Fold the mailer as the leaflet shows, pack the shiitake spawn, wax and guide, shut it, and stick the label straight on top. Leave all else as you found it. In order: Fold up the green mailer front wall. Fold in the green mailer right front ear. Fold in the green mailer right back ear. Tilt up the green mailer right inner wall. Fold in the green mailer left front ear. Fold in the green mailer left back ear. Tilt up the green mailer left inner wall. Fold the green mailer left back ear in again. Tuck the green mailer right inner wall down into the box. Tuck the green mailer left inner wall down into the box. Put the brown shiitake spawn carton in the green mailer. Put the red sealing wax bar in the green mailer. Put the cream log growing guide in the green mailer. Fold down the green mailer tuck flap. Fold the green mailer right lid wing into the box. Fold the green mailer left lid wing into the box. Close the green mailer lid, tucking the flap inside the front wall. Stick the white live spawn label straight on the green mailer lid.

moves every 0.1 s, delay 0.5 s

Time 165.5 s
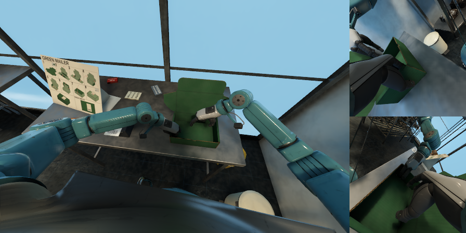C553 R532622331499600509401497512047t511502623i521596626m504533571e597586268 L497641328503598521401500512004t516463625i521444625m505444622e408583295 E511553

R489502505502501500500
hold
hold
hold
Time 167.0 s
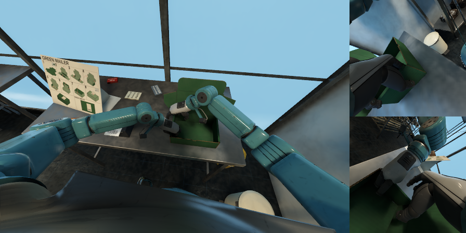C553 R504626342499598518401497513047t511502623i521596626m504533571e574586279 L497641328503598521401500512004t516463625i521444625m505444622e408583295 E511553

R504509500m500500499
R504509500
hold
hold
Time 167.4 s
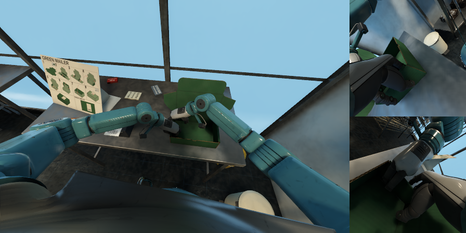C553 R505635342499598518401497512047t511502623i521596626m504533571e573588277 L497641328503598521401500512004t516463625i521444625m505444622e408583295 E511553

R504509500 L500504499t503482494i499507498m500508496
R504510500 Lt501492498i500503499m500504498
R505511500 L499503500t500501500i500500499m500500499
R506512500 Lt500501500i500499500m500499500
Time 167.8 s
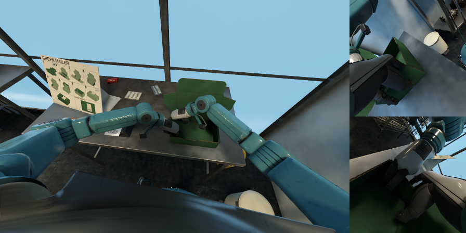C553 R505636342497598519401495512047t511502623i521596626m504533570e573589277 L497641328503598521401500512004t515463624i521444625m505444622e408583295 E511553

R506513500 Lt500502500i500499500m500499500
R506514500 Lt500502500i500498500m500499500
Lt500505500i500496500m500496500
R507514499 L500500501t500507500i500493500m500491502
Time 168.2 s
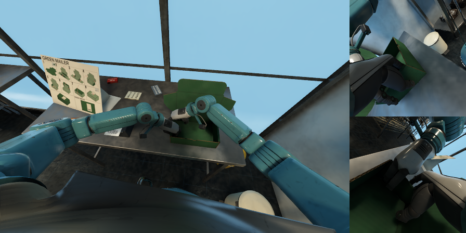C553 R505636342497598519401495512047t511502623i521596626m504533570e573589277 L497641328503598521401500512004t515463625i521443625m505443622e408583295 E511553

Li500495500m500491502
Lm499495502
R506513500 L501499501m499500501
R504507500 L501489501m500502501
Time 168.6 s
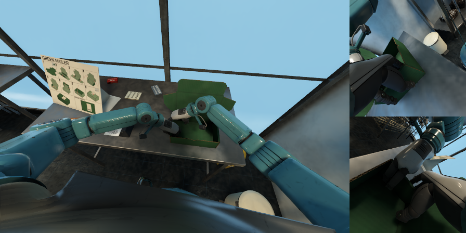C553 R505636342497598519401494511047t511502623i521596626m504533570e573589277 L497642328503598521401500512009t515465625i522441625m505441623e408583295 E511553

R503499500 L500478502m500502500
R507483500m500499499 L500468502
R512465499 L500460500
R518452497 L500453499
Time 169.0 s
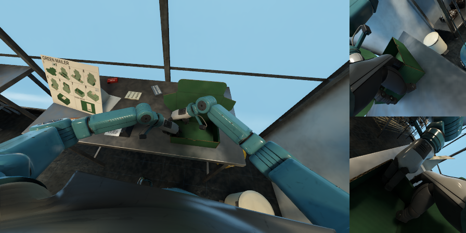C553 R505636342496598519401494511047t511502623i521596626m504533570e574589276 L497642328503598521401500512023t515472625i522435625m505432625e408583295 E511553

R521452496 L500454500
R515469498 L500471500
hold
R500499500
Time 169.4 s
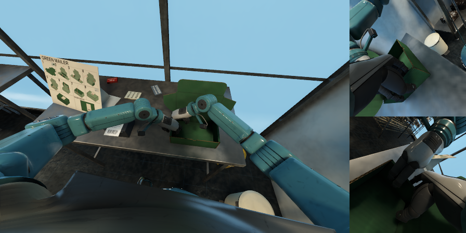C553 R507633341498598518401496512047t511502623i521596626m504533570e575588276 L497633327503598520401500512022t515472625i522435625m504434625e406580296 E511553

hold
hold
hold
hold
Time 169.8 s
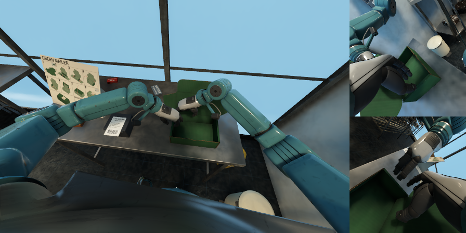C553 R514615340499598518401496512047t511502623i521596626m504532570e583583278 L497616328503598521401500512022t515472625i522435625m504434625e405574299 E511553

hold
hold
R523490491498505501500e523497491 L472503504499491499500t500506499i500494500m500495500e474491486
R547479481495509502500 L443505508498481498500t500511499i500488500m500489500
R556473476494511503500 L431506509498477498500t500516500i500484500m500485500
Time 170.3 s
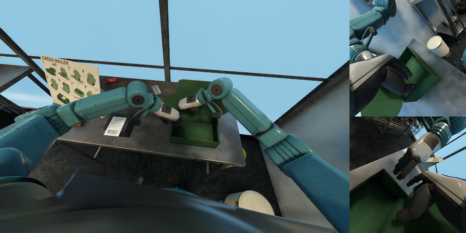C553 R514615340499598518401497512047t511502623i521596626m504532570e583583278 L497616327503598520401500512022t515472625i522435625m504434625e405574299 E511553

R556474476494511503500 L431506509498477498500t500518500i500483500m500483500
R557474477494511503500 L432506511498477498500t500514500i499486500m500486500
R557475477494511503500 L432507511497477498500
R556474476494511503500 L432507511497477498500i500497500
R556474476494511503500 L432506510498477499500m500499500
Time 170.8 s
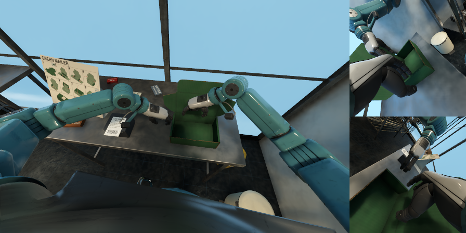C553 R527609335498599514402495521047t511502623i521596626m504532570e592582275 L481617330501598519400502494038t515479624i522427625m504426625e395570293 E511553

R557474477494511502500 L432506511498477499500
R557474477494511502500 L432506511497478498500
R556474476494511503500 L432506511497478498500
R556475476494511503500 L432506511498477498500
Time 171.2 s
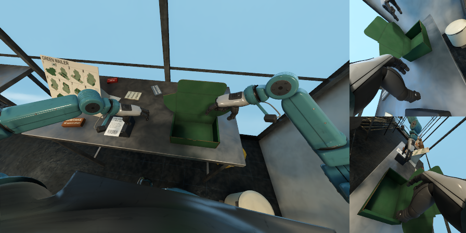C553 R551598325495600507407493537047t511502623i521596626m504532570e610578262 L451620334499599515408505460070t515495624i521410625m504410625e377558276 E511553

R556475477494511502500 L432507510498477499500
R556474477494511502500 L431507510498477499500
R555474477494511502500 L431506511498477498500
R555474477494511503500 L431506511497477498500
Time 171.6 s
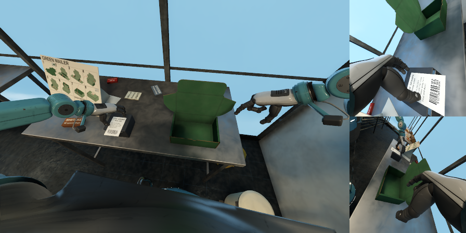C553 R575587315492600500415493553047t511502623i521596626m504532570e624570247 L422622338497599511427505432071t515496624i521410625m504410625e370544266 E511553

R556475477494511503500 L431506511497477499500
R556475478494511502500 L431507510498477499500
R555475477494510502500 L432507510498477498500
R551477478494510502500 L437506509498479498500
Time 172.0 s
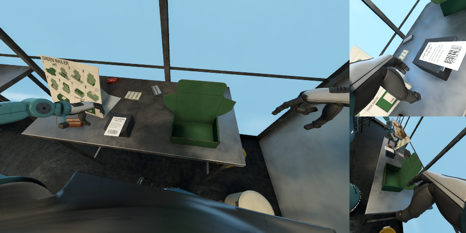C553 R599575305487599494425494566047t511502623i521596626m504532570e633558231 L392625342497600506455504411071t515496624i521410625m504410625e369537262 E511553

R532486486 L461504506499487499500
R511496495498502500500 L487502502
R501501500
hold
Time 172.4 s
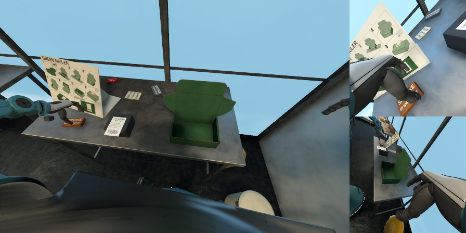C553 R623564295481597488438497578047t511502623i521596626m504532570e636545220 L362627347499600502488502401071t515496624i521410625m504410625e369540263 E511553

hold
L502516501
L502531502499501500500
L502533501
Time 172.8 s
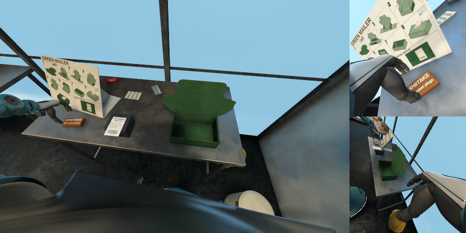C553 R634559289478596486444500583047t511502623i521596626m504532570e636542219 L348629349501600501504501400071t515496624i521410625m504410625e370546266 E511553

L501527500500501500500
L500522500
L500519500e507514508
L500512500
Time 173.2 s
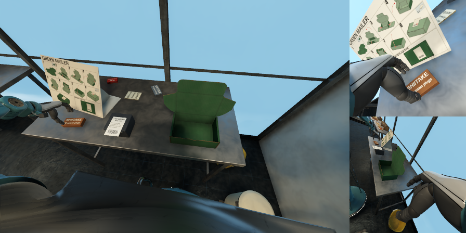C553 R634559290478596485444500583047t511502623i521596626m504532570e636542220 L349633349500600500503500400071t515496624i521410625m504410625e371548267 E511553

hold
hold
hold
Lt501496500i500504500m500503500
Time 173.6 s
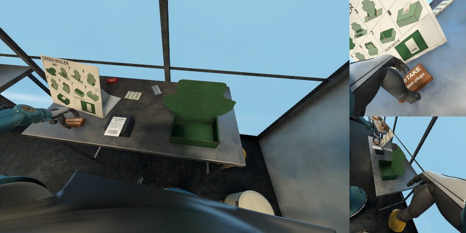C553 R634559290478596485444500583047t511502623i521596626m504532570e636542220 L349644349501600500502500400071t515496624i521410625m504410625e374558271 E511553

Lt500494500i500506500m500505500
Lt500494500i500506500
R500500500 Lt500494500i500506500m500505500
Lt500494500i500506500m500505500
Lt500494500i500505500m500505500
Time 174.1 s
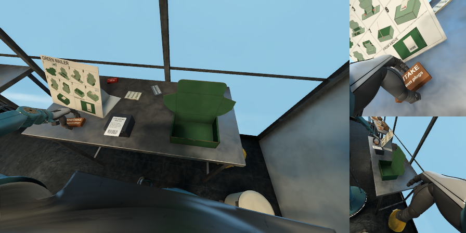C553 R634559290478596485444500583047t511502623i521596626m504532570e636542220 L349646349500600501502501400070t515496624i521410625m504411625e375559272 E511553

Li500505500m500504500
Lt500495500i500505500m500504500
Lt500500501i500505500m500500501
Lt500497500i500501500
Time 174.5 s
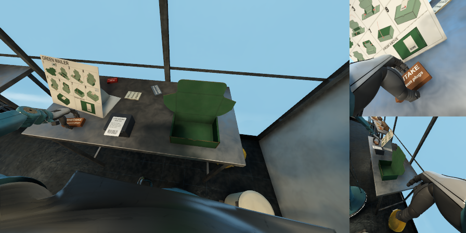C553 R634559290478596485444500583047t511502623i521596626m504532570e636542220 L349646349500600500502500400059t515491624i521417625m504416625e375559272 E511553

Lt501491500i500504500m500501500
Lt501486498i499507499m500503499
L501501500m500504499
L501495500t501486498i500509499m500506499
L500486500i500510499
L499474500
L500466500
